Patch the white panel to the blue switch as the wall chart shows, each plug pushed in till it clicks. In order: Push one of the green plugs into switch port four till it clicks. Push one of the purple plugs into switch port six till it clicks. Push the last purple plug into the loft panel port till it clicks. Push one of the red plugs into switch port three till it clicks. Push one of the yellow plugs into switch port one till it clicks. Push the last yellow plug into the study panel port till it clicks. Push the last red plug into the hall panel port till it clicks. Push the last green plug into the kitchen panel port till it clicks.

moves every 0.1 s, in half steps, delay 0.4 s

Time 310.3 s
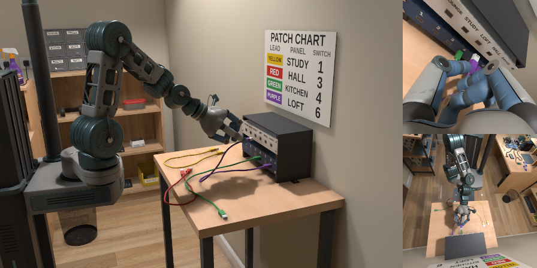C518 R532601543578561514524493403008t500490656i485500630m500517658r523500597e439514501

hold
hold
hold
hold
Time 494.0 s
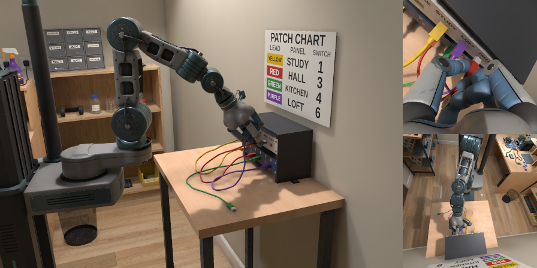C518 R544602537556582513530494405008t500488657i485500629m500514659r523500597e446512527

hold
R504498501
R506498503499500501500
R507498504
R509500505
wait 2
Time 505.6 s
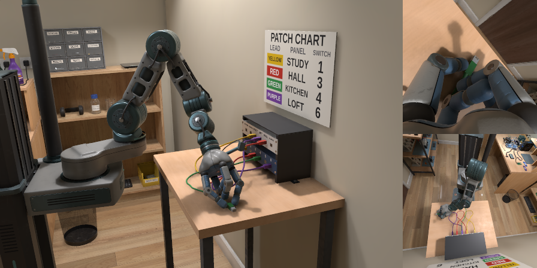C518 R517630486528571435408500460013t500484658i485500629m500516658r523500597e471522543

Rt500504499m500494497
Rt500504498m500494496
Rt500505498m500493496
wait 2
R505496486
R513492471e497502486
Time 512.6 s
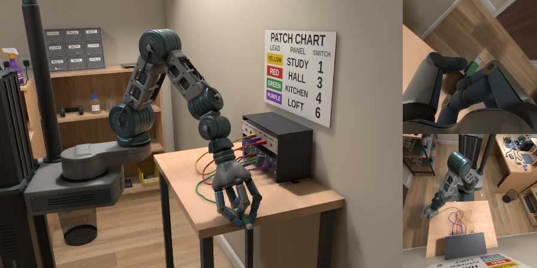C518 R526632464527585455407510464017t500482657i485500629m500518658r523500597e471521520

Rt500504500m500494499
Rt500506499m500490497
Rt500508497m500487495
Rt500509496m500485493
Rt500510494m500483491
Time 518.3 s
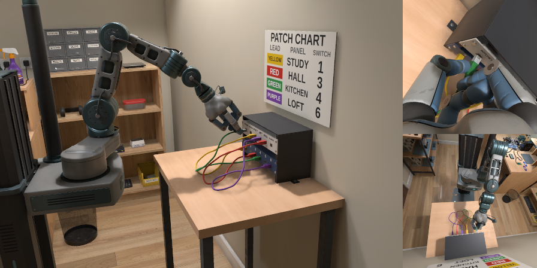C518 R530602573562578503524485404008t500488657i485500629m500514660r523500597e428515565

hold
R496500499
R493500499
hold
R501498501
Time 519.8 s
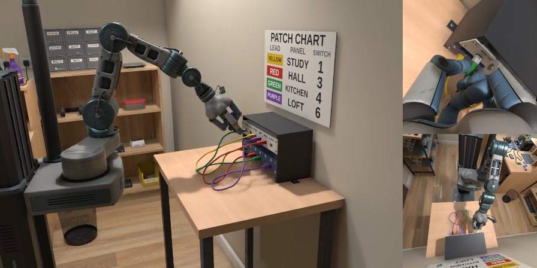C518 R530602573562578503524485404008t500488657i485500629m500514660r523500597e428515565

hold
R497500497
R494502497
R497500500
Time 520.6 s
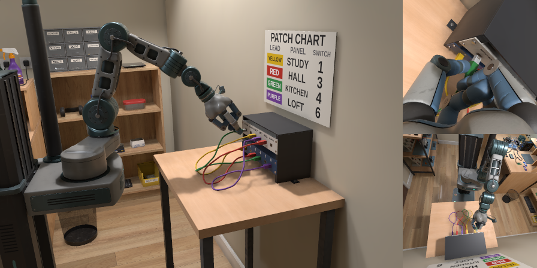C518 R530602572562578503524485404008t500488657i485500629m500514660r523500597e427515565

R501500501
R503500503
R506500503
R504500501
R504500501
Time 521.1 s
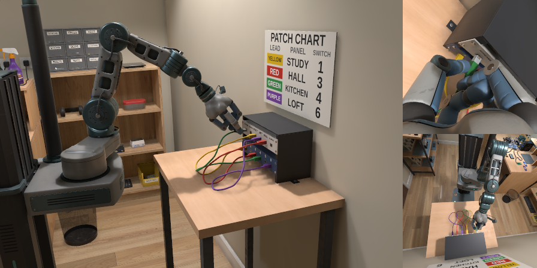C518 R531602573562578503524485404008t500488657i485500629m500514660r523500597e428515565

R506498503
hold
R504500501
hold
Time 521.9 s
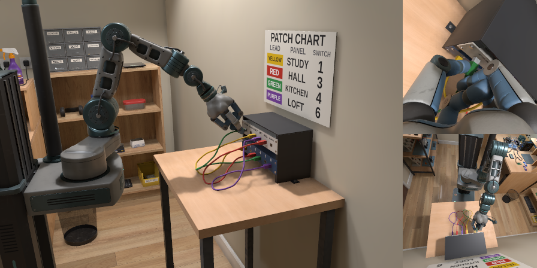C518 R532602573562579503524485404007t500488657i485500629m500514660r523500597e429515565

R504500501
R507500501500502500500
R509500503
hold
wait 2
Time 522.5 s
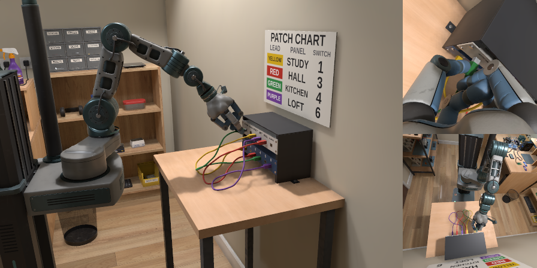C518 R532602573562579503524485404007t500488657i485500629m500515660r523500597e429515565

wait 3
R507498504500502500500
R510498504499504501500
R511500505
hold
R509498503
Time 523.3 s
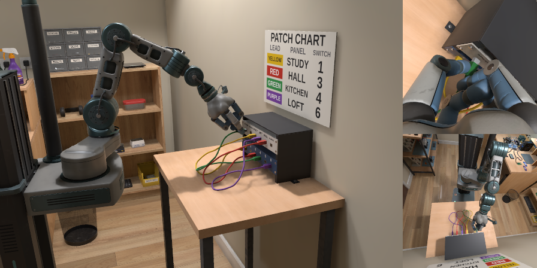C518 R532602573561579502523485404007t500488656i485500629m500515660r523500597e430515565

hold
hold
Rt500494501m500499500
Rt500491500m500499499
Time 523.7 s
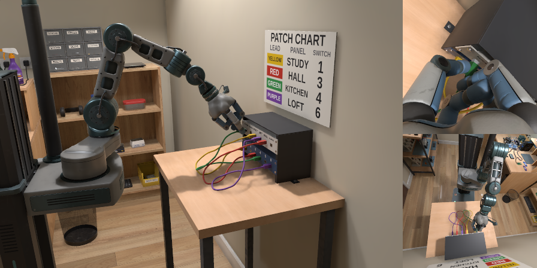C518 R533602574561580501521485403007t500488656i485500629m500515660r523500597e431516566

Rt500488500
Rt500493500
Rt500502500
Rt500506500m500499500
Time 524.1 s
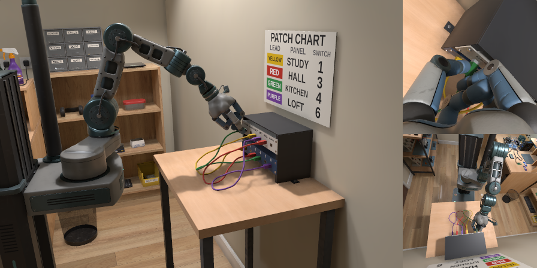C518 R533602574561580501521485403009t500487656i485500629m500515660r523500597e431516566

Rt500506500
Rm500498501
hold
hold
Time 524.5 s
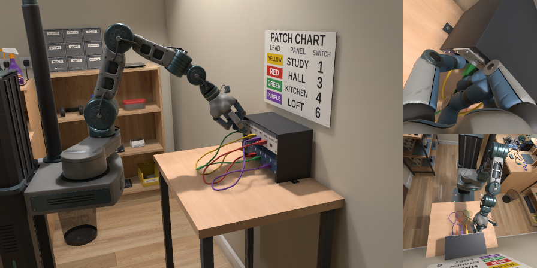C518 R534602574561579501521485403018t500478657i485500629m500515659r523500597e431516566

Rm500498499
Rm500498498
Rm500499497
R496502499501498501500m500500498
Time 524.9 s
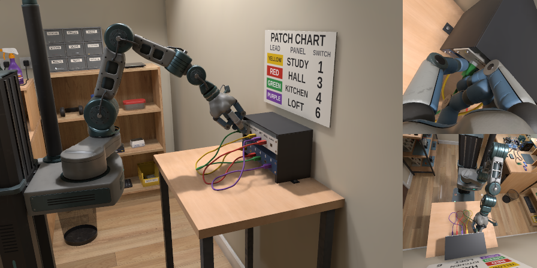C518 R534602574561579501521485403012t500484657i485500629m500515661r523500597e431516566

R491500495506494500500m500500498
R488500492510492501500
R487500491511492502500m500498499
R487502493511492502500m500498501
R487502493510492501500
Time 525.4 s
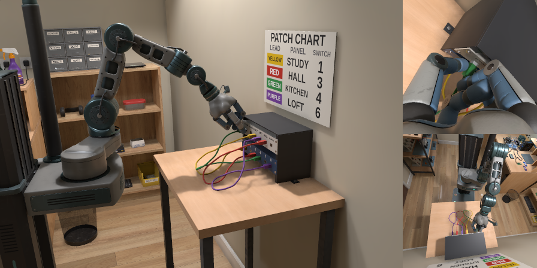C518 R533602574561580502522486404013t500484657i485500629m500516659r523500597e431516566

R486500492510492501500m500499502
R487502491511492502500
R491500495509494503500
Rm500502499
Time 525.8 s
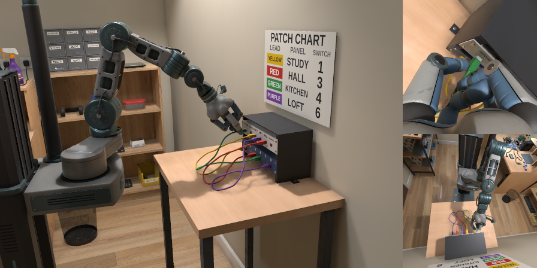C518 R531602573560579512528493404012t500484657i485500629m500515659r523500597e430515563

Rt500499501m500504499
hold
Rm500502498
Rt500509500m500490497
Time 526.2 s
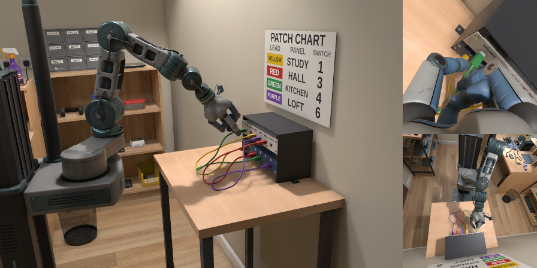C518 R528602572558579519532499405012t500484657i485500629m500514660r523500597e429514560

Rt500509499m500490497
hold
Rt500505499m500494498
Rt500507497m500491496
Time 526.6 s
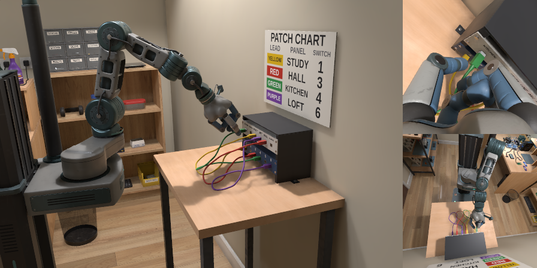C518 R528602572558579520533499405015t500483658i485500629m500517659r523500597e429514560

Rt500510496m500488495
Rt500512494m500484492
Rt500514493m500481490
Rt500516490m500479487
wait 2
R504500501
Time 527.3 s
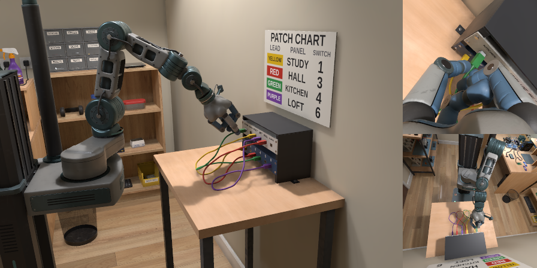C518 R528602572558579519533499405002t500490658i485500629m500511658r523500597e429514560

R509500503
R514500505
R519500506
R521498506t500503499m500496498
R524498509t500505497m500493496
R527498509t500508496m500489495
R529498510t500510495m500486493
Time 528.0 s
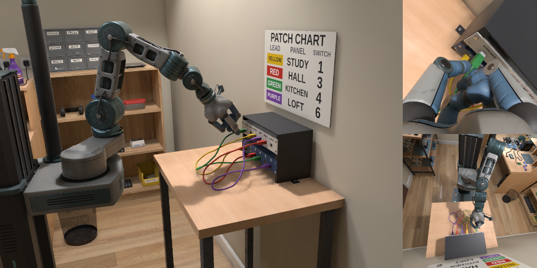C518 R529603572557580519532500405002t500490658i485500629m500511658r523500597e430514560

R533498512t500512494m500482491
R536498512t500514493
R536498512
hold
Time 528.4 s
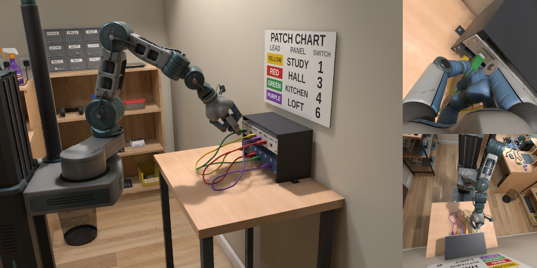C518 R530603572557580519532500405003t500490657i485500629m500511657r523500597e431515560

R529500510
R521500506
R510502504
R506502503
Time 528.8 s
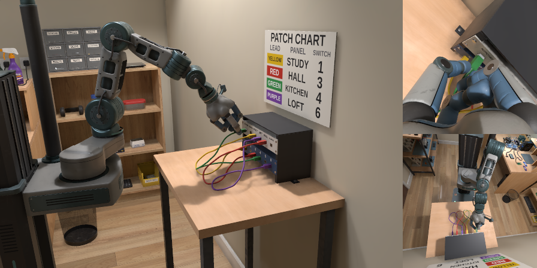C518 R530603572556581519532500405002t500490657i485500629m500511657r523500597e432515560

R500502500
R497504497t500503499m500495498
Rt500505497m500491496
R499502499t500507496m500488494
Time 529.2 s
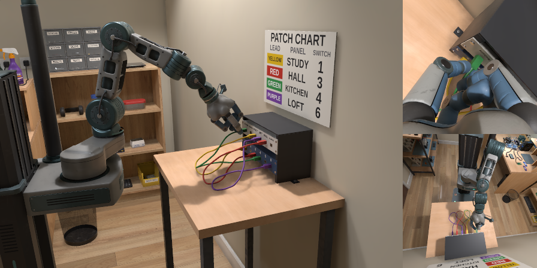C518 R531602572557580519532500405002t500490658i485500629m500511658r523500597e432515560

Rt500510494m500485492
Rt500512492m500482489
Rt500515491m500480488
Rt500495495m500501497
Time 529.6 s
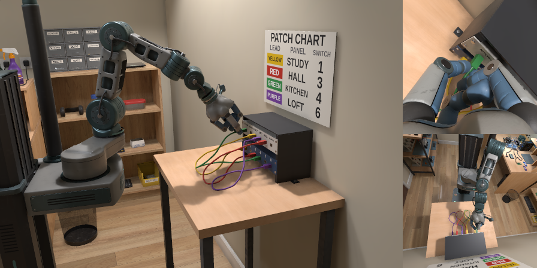C518 R530602572558579520533499405003t500489658i485500629m500511658r523500597e431514560

Rt500486497m500510500
Rt500486497m500510500
Rt500489502m500512502
R500500500t500501503m500503501
Rt500506503m500499500
hold
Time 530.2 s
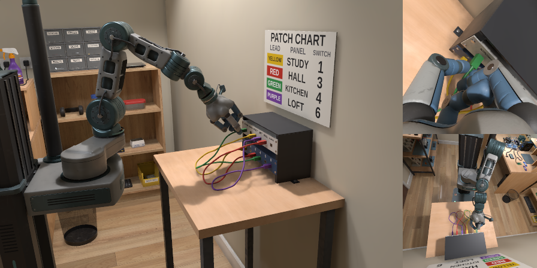C518 R530603572558579519532499405009t500485654i485500629m500512656r523500597e431514560

Rt500504501m500497500
hold
Rt500501500
hold
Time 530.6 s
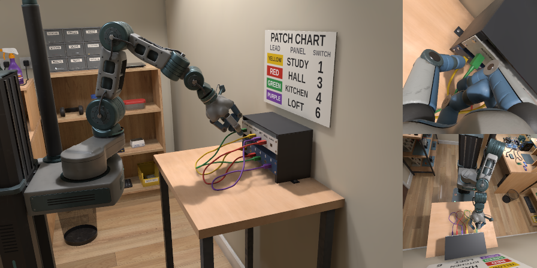C518 R530603572558579520533499405024t500478657i485500629m500521658r523500597e431514560

hold
R490484496
R478468488
R468454476
R463450463
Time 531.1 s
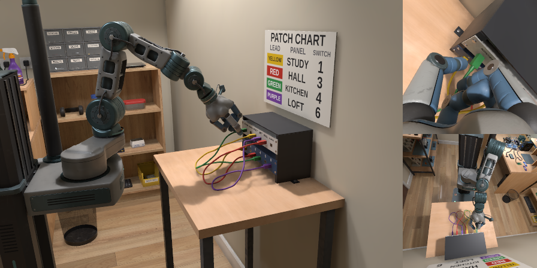C518 R530603572558579520533499405017t500482658i485500629m500518658r523500597e431514560

R463452446
R462454432
R464454425
R465454423
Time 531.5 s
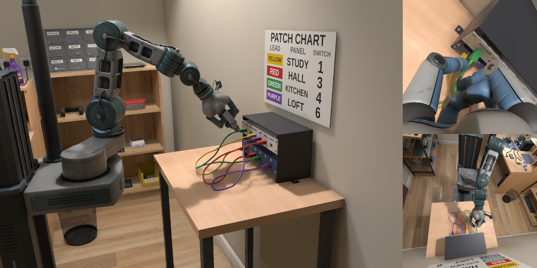C518 R525595569558579519532499405017t500482657i485500629m500518658r523500597e422512560

R466458428
R470464436e502498504
R477472451
R483480465
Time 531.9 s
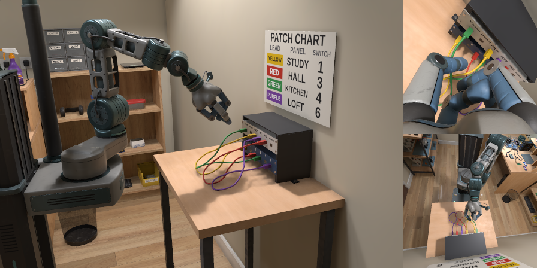C518 R518587557558579519532499405017t500482657i485500629m500518658r523500597e415512561

R494490480
hold
R499500499
hold
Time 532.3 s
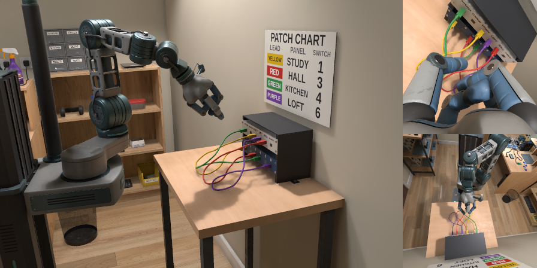C518 R511579545558579520533499405017t500482657i485500629m500518658r523500597e414512563

hold
hold
hold
hold
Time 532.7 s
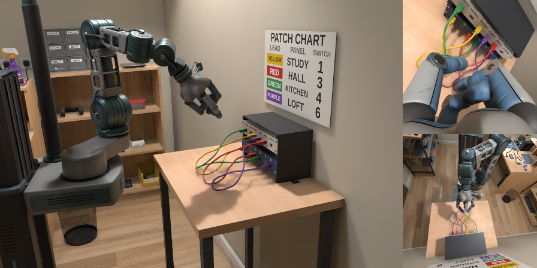C518 R510578542558579520533499405017t500482657i485500629m500518658r523500597e415512563

hold
hold
hold
hold
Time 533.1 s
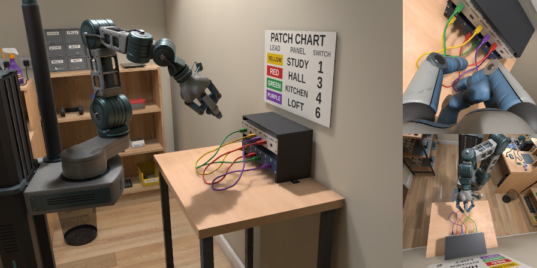C518 R510578542558579520533499405017t500482657i485500629m500518658r523500597e415512563

hold
hold
hold
hold
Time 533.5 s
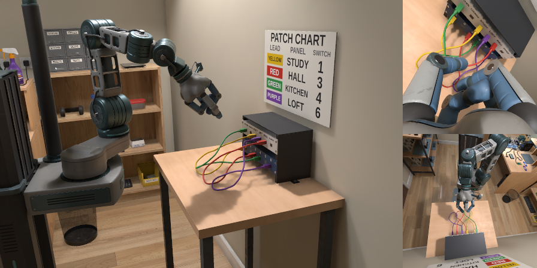C518 R510578542558579520533499405017t500482657i485500629m500518658r523500597e415512563

done
